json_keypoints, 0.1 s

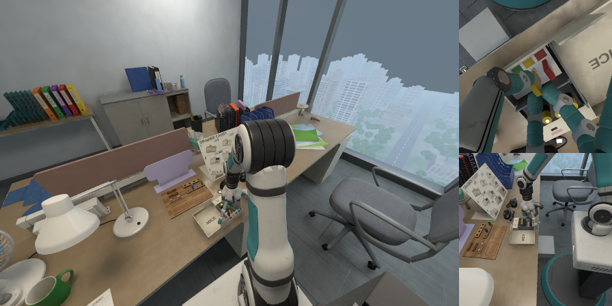R 424 -123 829, -12 7 -99, 98 20 -10, 14, tips 0 -15 148, 113 -37 129, 9 12 148, -9 11 148, -112 -37 129. Base. Camera 16 141 1550, 68 -42 -60, -52 -85 0
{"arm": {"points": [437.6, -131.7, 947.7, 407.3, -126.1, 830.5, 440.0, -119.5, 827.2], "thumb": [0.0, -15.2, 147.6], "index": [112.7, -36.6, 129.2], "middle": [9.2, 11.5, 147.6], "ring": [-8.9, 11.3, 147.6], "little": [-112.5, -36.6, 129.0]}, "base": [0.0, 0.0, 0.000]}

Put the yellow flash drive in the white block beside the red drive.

{"arm": {"points": [434.9, -128.9, 945.2, 414.2, -124.1, 826.7, 433.7, -120.0, 825.2], "thumb": [0.0, -7.5, 143.9], "index": [112.6, -36.0, 130.0], "middle": [2.1, 5.9, 143.4], "ring": [-2.7, 6.6, 144.1], "little": [-112.8, -36.2, 129.2]}, "base": [-0.1, -0.1, 0.000]}
